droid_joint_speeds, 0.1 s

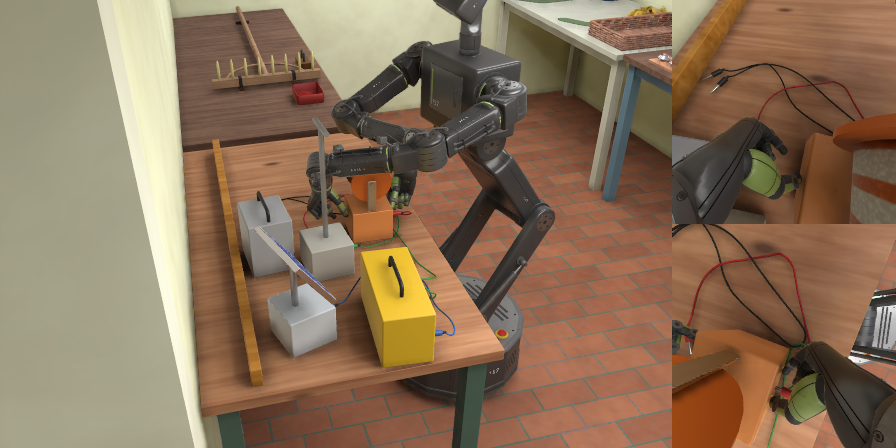R joints 65 2 -96 112 -142 95 52, 365 117 876, 62 59 -52, -12 -58 -81, 21, tips 15 23 124, 15 75 124, 7 44 73, -10 41 65, -22 40 59. L joints 81 15 -93 51 110 -79 -25, 519 74 882, -50 23 -84, -32 85 42, 20, tips 19 -21 125, 15 -68 125, 6 -44 75, -10 -40 66, -21 -39 60. Torso joints 427. Base. Camera 1251 1573 1891, -37 -76 -53, -89 45 -3

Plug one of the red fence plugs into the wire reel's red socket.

[0.03, 0.06, 0.04, 0.21, 0.05, 0.13, 0.07, 0.78, 0.000, 0.000, 0.000, -0.002, -0.019, 0.011, 0.000, 0.000, 0.000, 0.000, 0.000, 0.000, 0.000, 0.000, 0.000, 0.00, -0.02, 0.01, -0.05, 0.00, -0.02, -0.03, 0.77, -0.015, -0.005, 0.008, 0.000, 0.000, 0.000, 0.000, 0.000, 0.000, 0.000, 0.000, 0.000, 0.000, 0.000, 0.000, 0.000, 0.000, 0.000, 0.00]
